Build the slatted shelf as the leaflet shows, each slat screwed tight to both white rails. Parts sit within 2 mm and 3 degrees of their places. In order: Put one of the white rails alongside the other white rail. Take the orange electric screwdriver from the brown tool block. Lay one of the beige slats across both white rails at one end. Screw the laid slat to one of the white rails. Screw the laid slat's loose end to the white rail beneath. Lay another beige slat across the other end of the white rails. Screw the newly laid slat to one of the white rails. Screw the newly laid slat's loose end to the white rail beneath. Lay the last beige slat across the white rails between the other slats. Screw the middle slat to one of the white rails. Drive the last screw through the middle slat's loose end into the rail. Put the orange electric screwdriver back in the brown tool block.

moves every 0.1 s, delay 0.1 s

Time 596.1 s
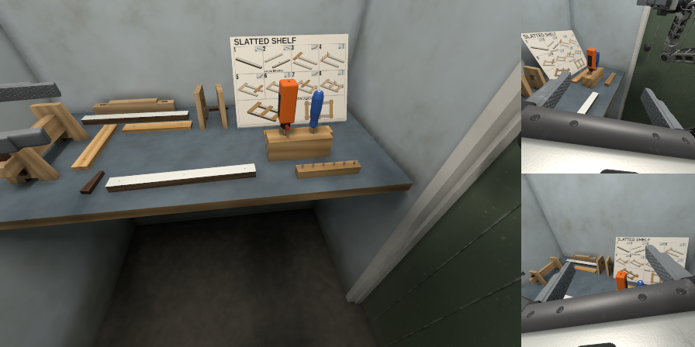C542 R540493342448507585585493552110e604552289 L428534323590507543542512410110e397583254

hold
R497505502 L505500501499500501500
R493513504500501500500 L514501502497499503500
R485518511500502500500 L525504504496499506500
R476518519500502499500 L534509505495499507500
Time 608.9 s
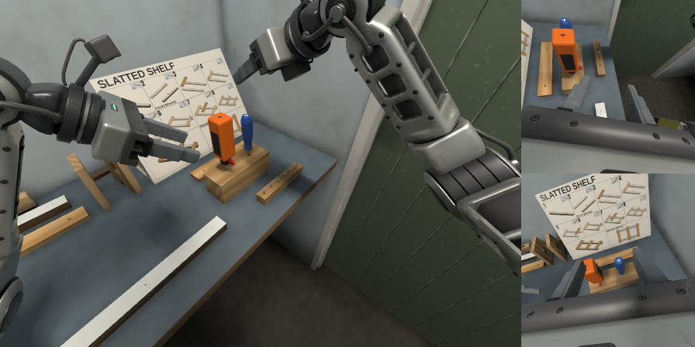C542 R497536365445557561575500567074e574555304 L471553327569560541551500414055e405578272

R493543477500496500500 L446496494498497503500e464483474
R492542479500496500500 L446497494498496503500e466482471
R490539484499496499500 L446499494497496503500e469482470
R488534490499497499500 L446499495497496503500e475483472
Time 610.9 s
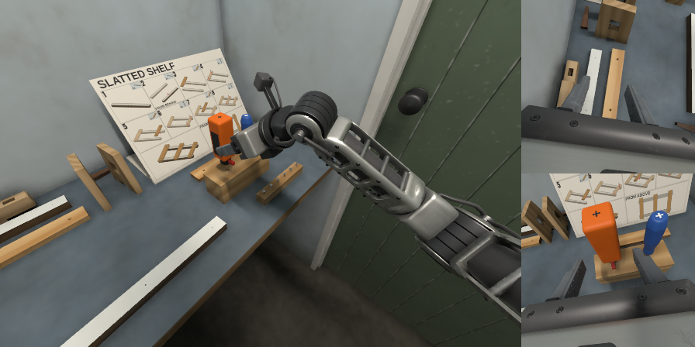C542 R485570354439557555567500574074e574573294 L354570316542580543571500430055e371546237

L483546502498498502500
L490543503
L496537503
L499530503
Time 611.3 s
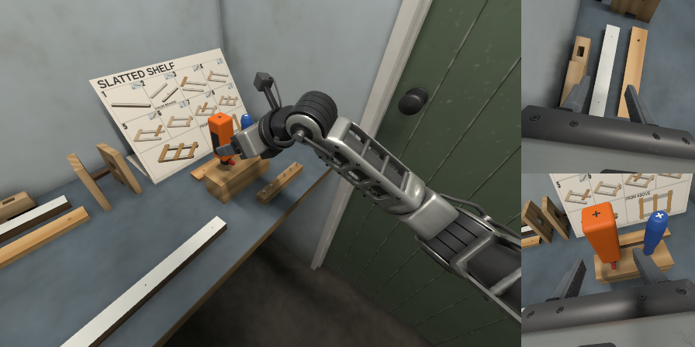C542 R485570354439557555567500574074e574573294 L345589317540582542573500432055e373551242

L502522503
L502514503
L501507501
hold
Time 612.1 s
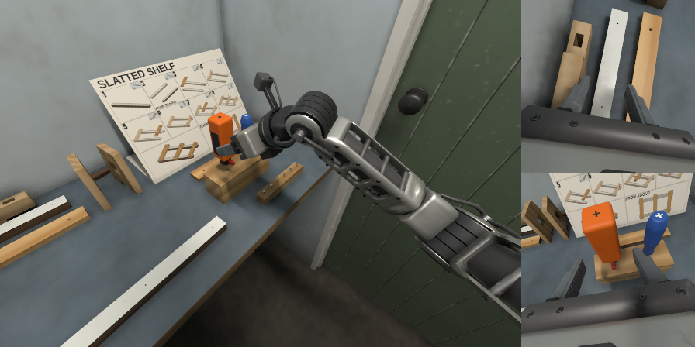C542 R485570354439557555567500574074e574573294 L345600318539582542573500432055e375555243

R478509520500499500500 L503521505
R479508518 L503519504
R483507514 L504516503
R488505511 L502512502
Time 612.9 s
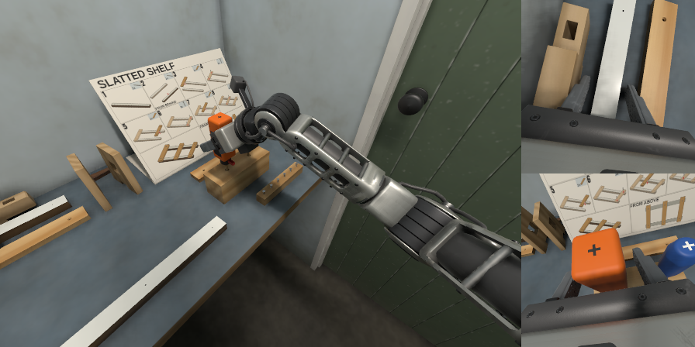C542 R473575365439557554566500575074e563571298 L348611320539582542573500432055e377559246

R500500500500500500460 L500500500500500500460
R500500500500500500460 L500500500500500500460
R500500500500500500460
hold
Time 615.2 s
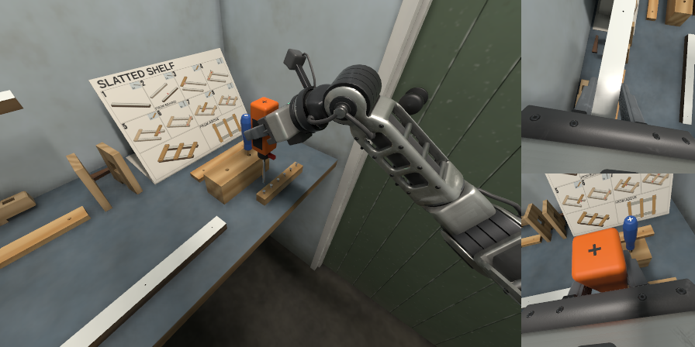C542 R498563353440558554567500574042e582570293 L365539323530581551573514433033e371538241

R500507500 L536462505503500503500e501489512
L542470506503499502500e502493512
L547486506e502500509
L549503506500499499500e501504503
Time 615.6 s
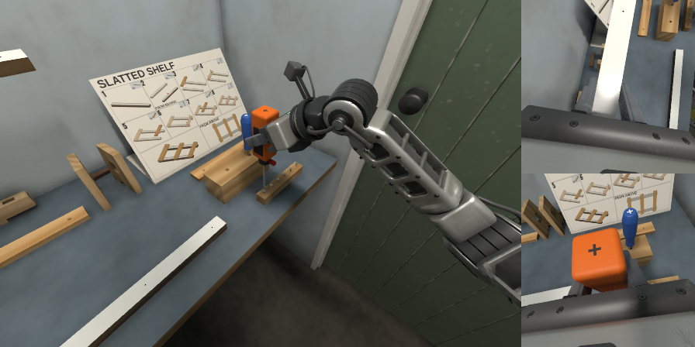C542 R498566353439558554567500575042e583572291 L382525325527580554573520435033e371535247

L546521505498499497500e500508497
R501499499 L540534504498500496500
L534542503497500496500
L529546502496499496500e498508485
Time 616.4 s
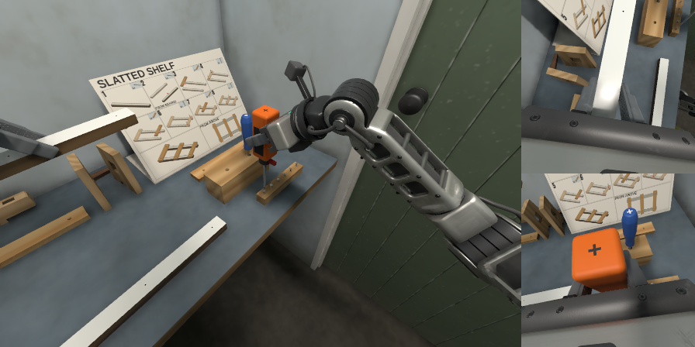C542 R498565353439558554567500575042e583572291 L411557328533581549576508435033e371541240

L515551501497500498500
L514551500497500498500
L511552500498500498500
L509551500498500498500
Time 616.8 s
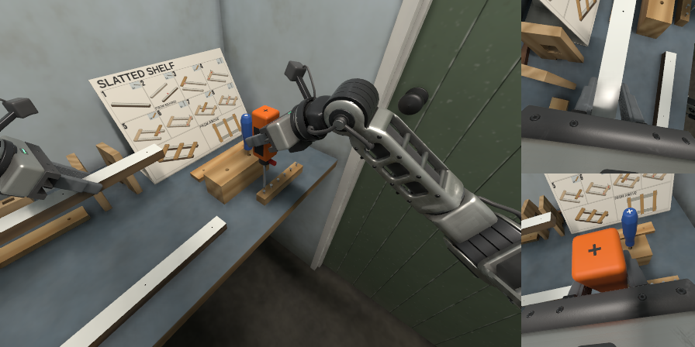C542 R498565353439558554567500575042e583572291 L418579329536581546576503435033e371545238

L507547500
L505542500499500499500
L503536499
L501530499
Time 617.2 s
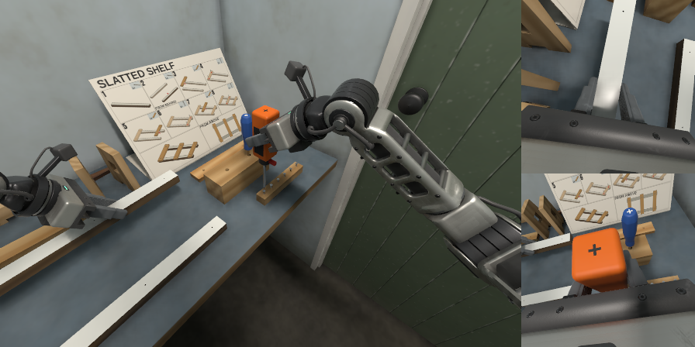C542 R498565353439558554567500575042e583572291 L421600329538581544576500435033e373553237

L500521499
L500514500
hold
L500501500
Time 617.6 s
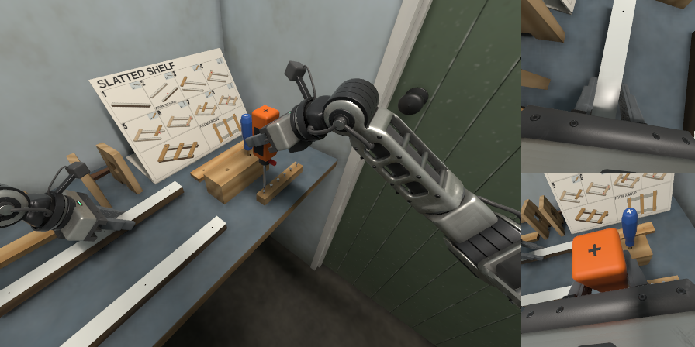C542 R498565353439558554567500575042e583572291 L421608329538581544576500435033e375557237

hold
hold
L500501499499500501500
L499503499
L499504499
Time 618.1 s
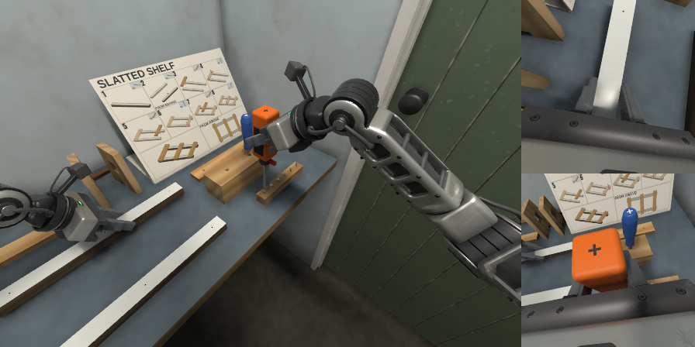C542 R498565353439558554567500575042e583572291 L421609329537582544576500435033e375558237

L500504499
L500503500
L500502500
hold
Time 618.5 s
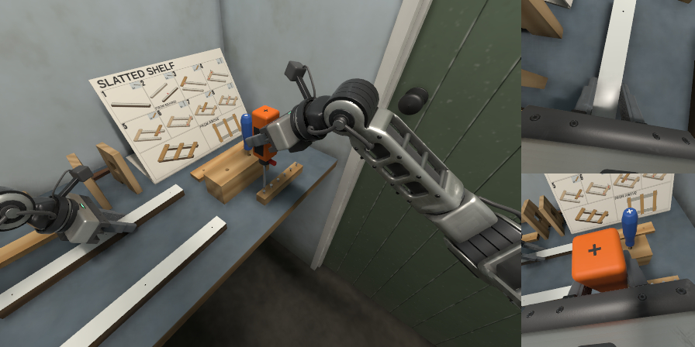C542 R498565353439558554567500575042e583572291 L421610329537582544576500435033e375559237

hold
hold
L499500499499499500500
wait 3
L500501499500500500514
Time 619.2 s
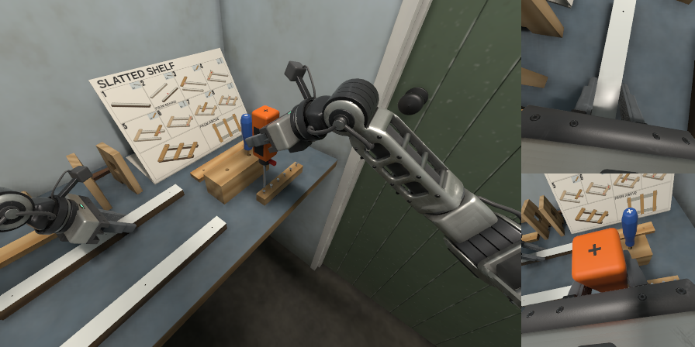C542 R498565353439558554567500575042e583572291 L421610329537582544577500436033e375559237

hold
L500500500
hold
L500494500
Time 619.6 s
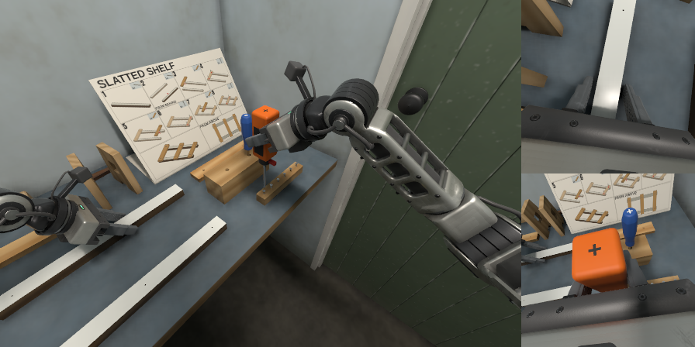C542 R498565353439558554567500575042e583572291 L421611329537582544577500436047e375558237

L500485500
L502474502
L505466505
L511465515501500500518
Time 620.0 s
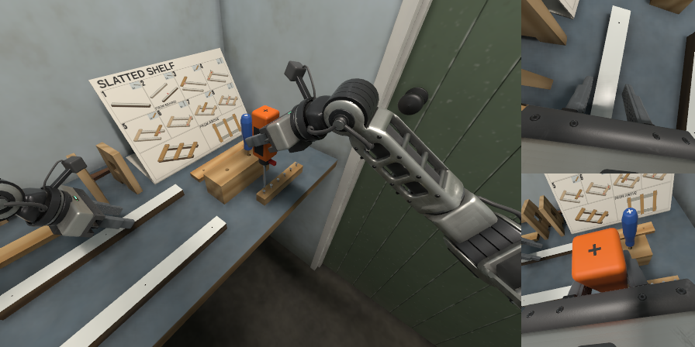C542 R498565353439558554567500575042e583572291 L421603329537582544577500436047e374556238

L521470528502500499500
L529477537502501498500
L532483541502501498500
L533488542503500498500
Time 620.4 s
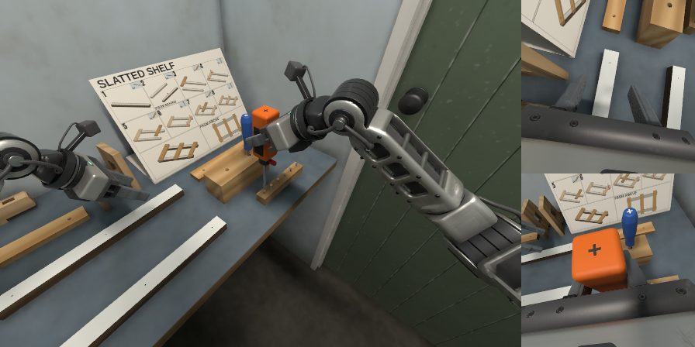C542 R498565353439558555567500575042e583572291 L429592340539580545576500435065e379562250

L534491542503500498500
L534493543503500498500
L533495543503500497500
L533498543503500497500
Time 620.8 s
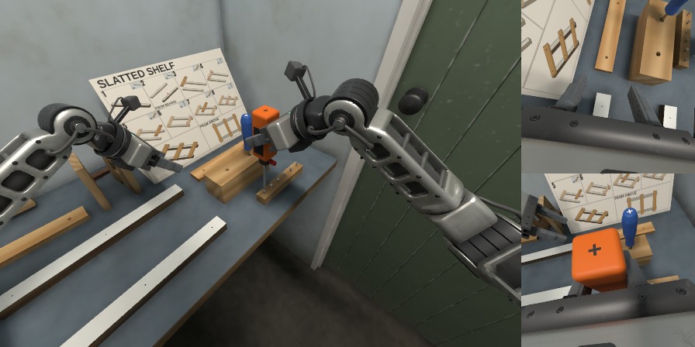C542 R498565353439558555567500575042e583572291 L444587358541577548576500435065e392567270

L533500543503500498500
L533503543503500498500
L533506542503500498500
L531510539503500498500
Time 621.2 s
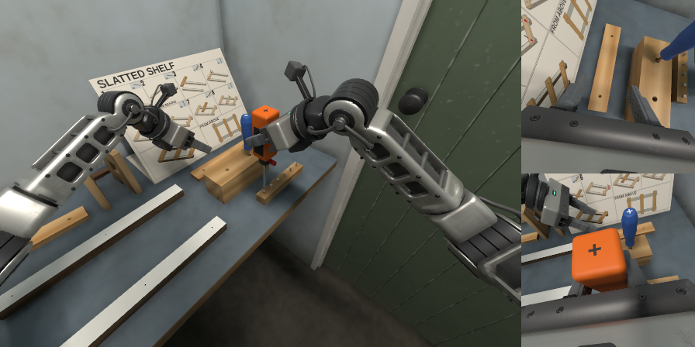C542 R498565353439558555567500575042e583572291 L461587379545574551575499434065e408566285

L526514535503500499500
L520518528502500499500
L514521519
L508521511
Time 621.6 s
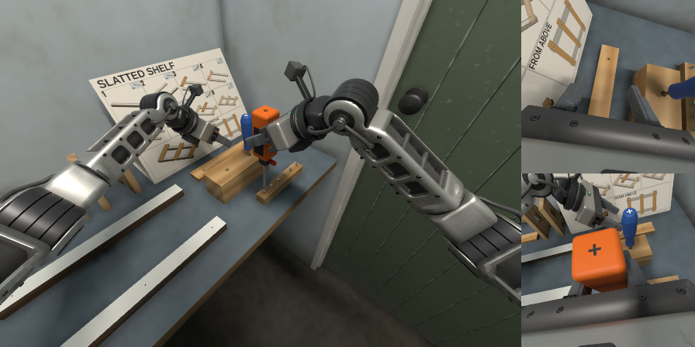C542 R498565353439558555567500575042e583572291 L472593393546572552575500434065e424562295

L503517506
L500511503
L500505501501500500500
hold
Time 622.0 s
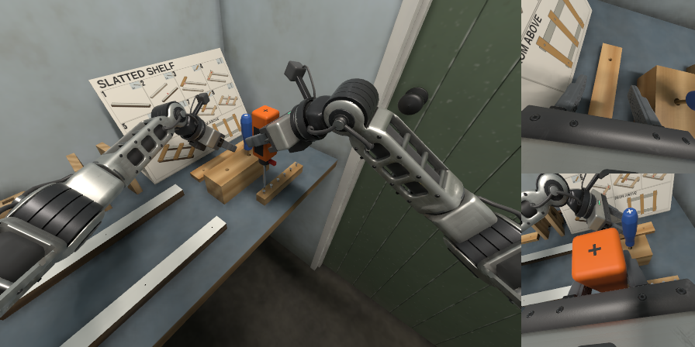C542 R498565353439558554567500575042e583572291 L474599395546571553575500434065e430562296

hold
hold
hold
L501509501
L502518503
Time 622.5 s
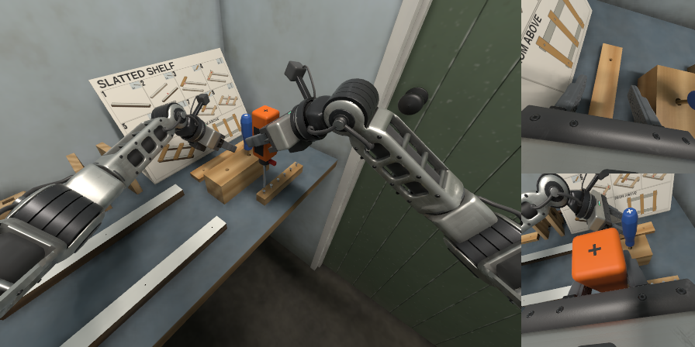C542 R498565353439558554567500575042e583572291 L474600395546571553575500434065e430562296

L504521503
L504519504
L502516503
L502511502
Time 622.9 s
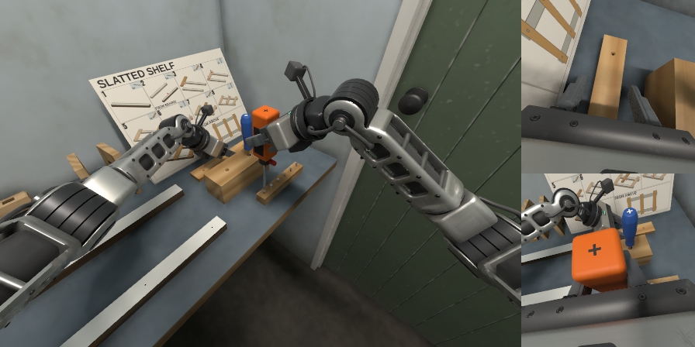C542 R498565353439558554567500575042e583572291 L475608397546571553575500434065e435562297

L501505501
hold
hold
L500500500500500499460
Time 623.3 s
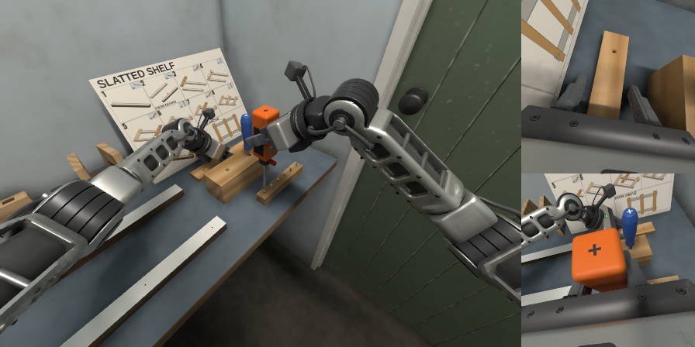C542 R498565353439558554567500575042e583572291 L476611397546571553575500434065e438562298

L500500500500500499460
L500500500500500500460
L500500500500500500490
L500500500500500500490
L500500500500500500490
hold
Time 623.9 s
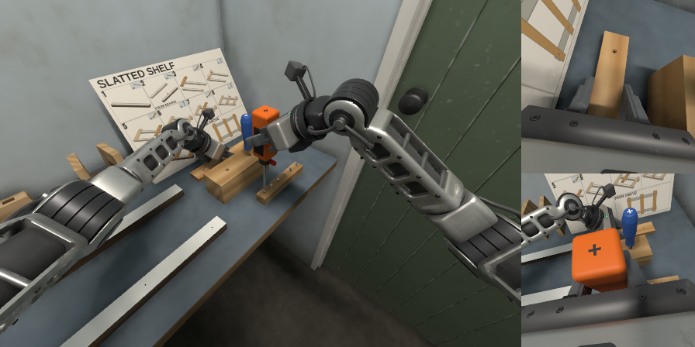C542 R498565353439558554567500575042e583572291 L475611397547571553575500434043e438562298

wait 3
L500490500
L499478499
L494468493
L489463486501502501500e470507491
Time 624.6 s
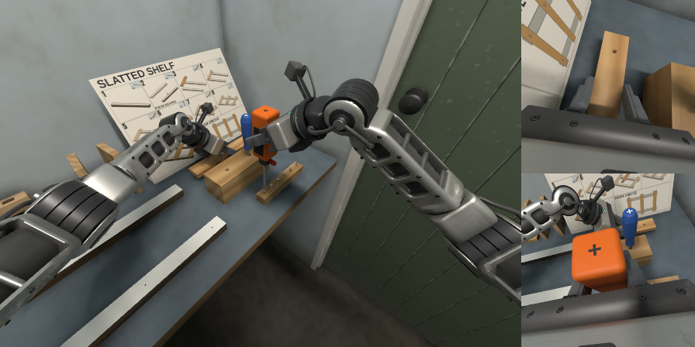C542 R498565353439558554567500575042e583572291 L475607397547571553575500434043e435562297

L483460478502505502500
L480459472502508502500
L477461468503510503500
L476463466503512504500
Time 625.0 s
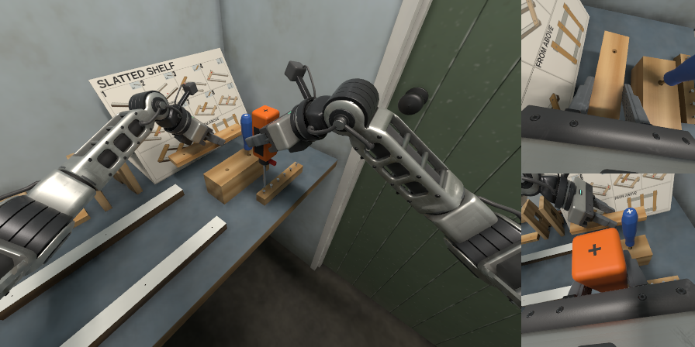C542 R498565353439558554567500575042e583572291 L469590389548571552571504429043e420564292

L476466463504514504500
L476469460505515504500
L477474458505516505500
L479477458504517505500
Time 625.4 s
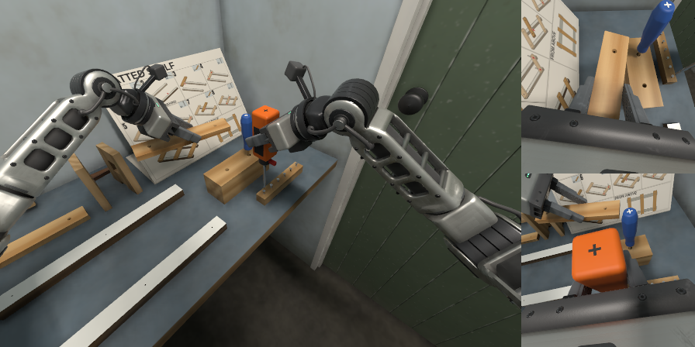C542 R498565353439558554567500575042e584572291 L457574370554571546553514417043e404562284

L484484463502518504500
L489490469501519504500
L493495473500520504500
L495497475499520504500e497496499
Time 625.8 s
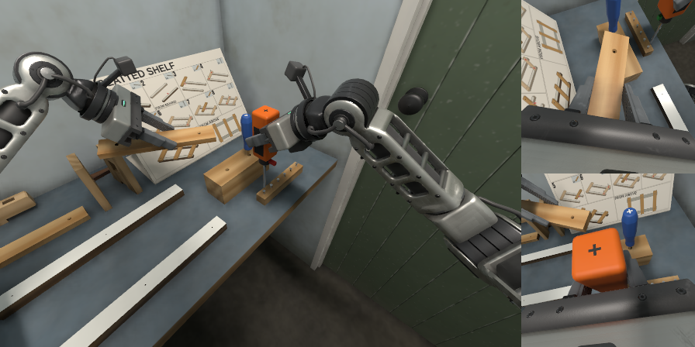C542 R498565353439558554567500575042e584572291 L450568355559573534528520406043e394560277

L496500477498519503500e500498501
L499502479497519503500
L500504482496519503500
L501506484496519503500
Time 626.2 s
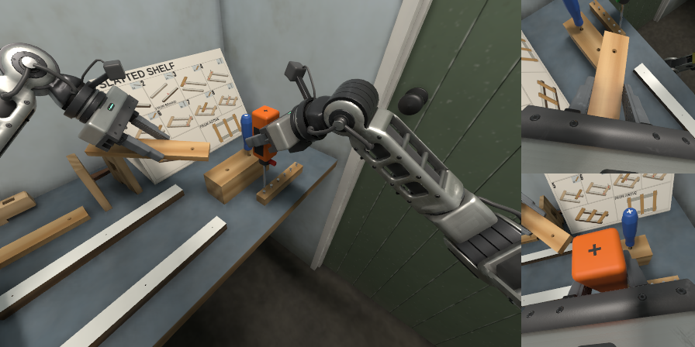C542 R498566353439558554567500575042e584572291 L449568346562577513499518402043e393558277

L502507485496518502500
L504508485496518502500
L505509486495519502500e506494508
L505511488495519501500e504489509
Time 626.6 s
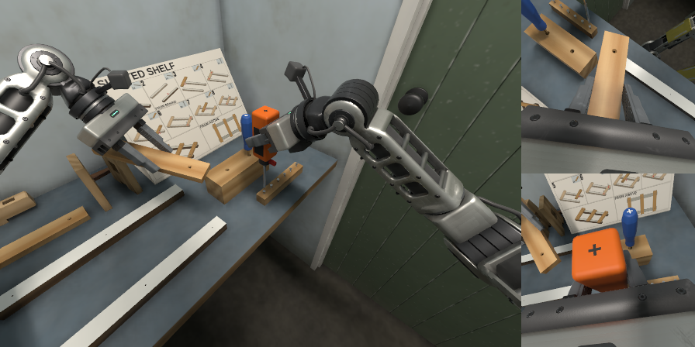C542 R498566353439558554567500575042e584572291 L450572339560579491471511405043e396557281

L506514489495518500500e504488509
L509517489494517500500e507490510
L513524489493517498500e511494512
L516532492493516497500e517502512
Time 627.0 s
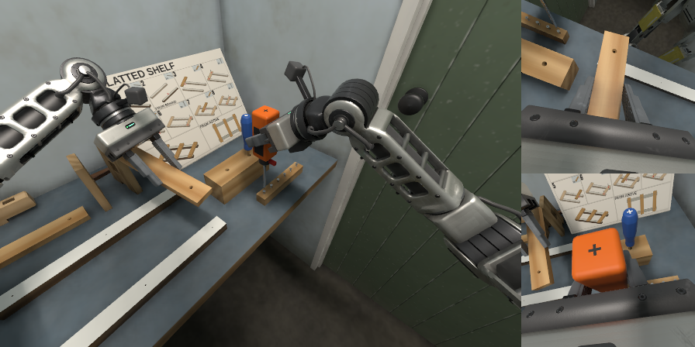C542 R498565353439558555567500575042e584572291 L453577335555578471449504414043e398553285

L516537496494511496500
L515538499496506496500
L510535502498501498500
L504529503
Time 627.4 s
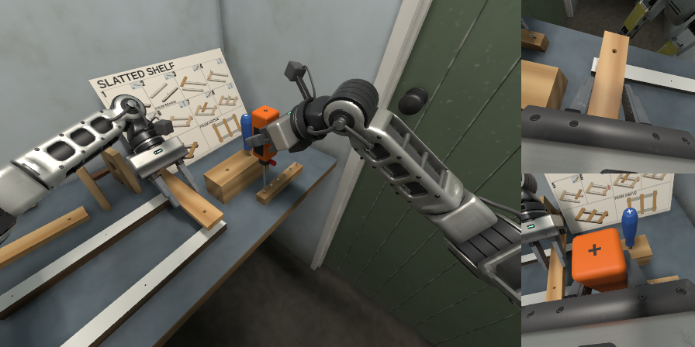C542 R498566353439558554567500575042e583572291 L460594332553571454435500424043e406556289

L501522502500499500500
L500516500
L500508500
hold
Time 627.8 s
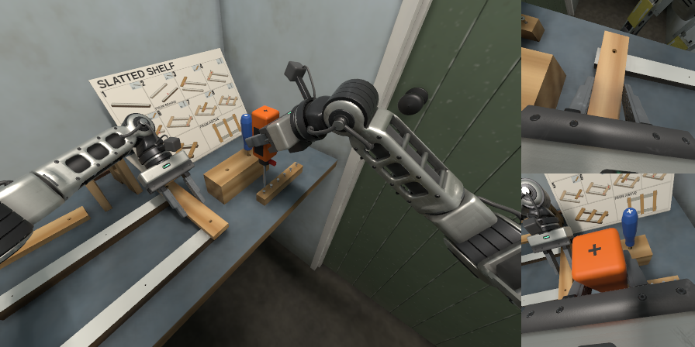C542 R498566353439558554567500575042e583572291 L461603333554571454435500424043e409560289

hold
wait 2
L500501500
L500503500
L500504500
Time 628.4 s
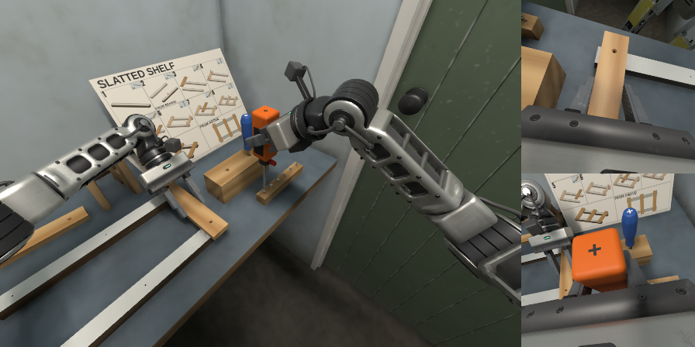C542 R498566353439558554567500575042e583572291 L461604333554571455436500424043e410560289

L500504500
L500504500
L500503500
hold
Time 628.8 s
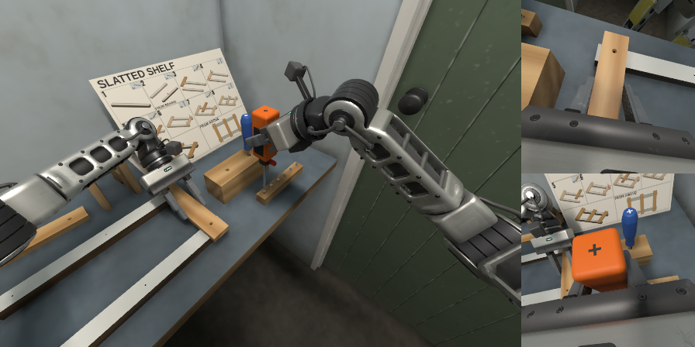C542 R498566353439558554567500575042e583572291 L461606333554571454436500424043e410561289

hold
L500499499
L501498499
L501499499
L500501500
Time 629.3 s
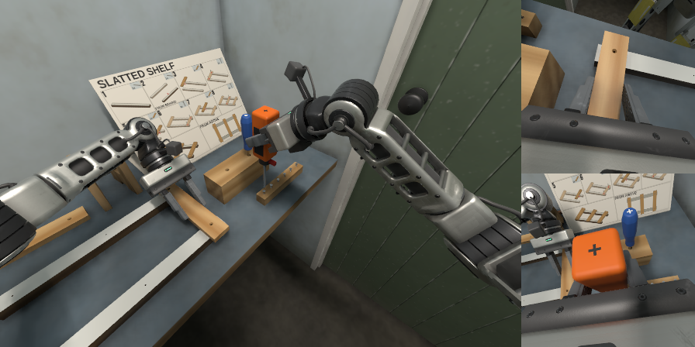C542 R498566353439558554567500575042e583572291 L461605333554571454435500424043e410561289

hold
hold
hold
R499501500 L500500500500500500514
R499502500 L500499500
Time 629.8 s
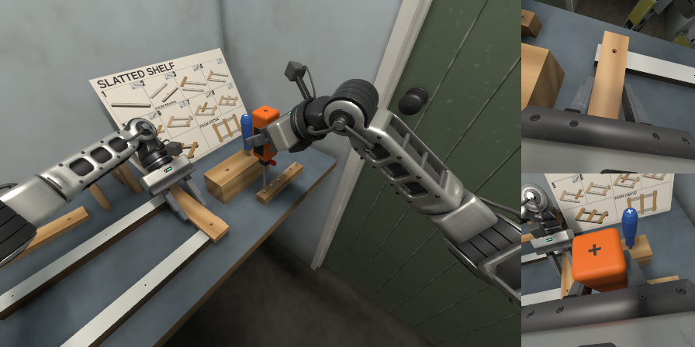C542 R498566353439558555567500575042e583572291 L461606333554571454436500424043e410561289

R499504500 L500491500
R500504500 L500481500500499500500
R501505500 L502471503500496499500
R501505499 L505464506499493499500
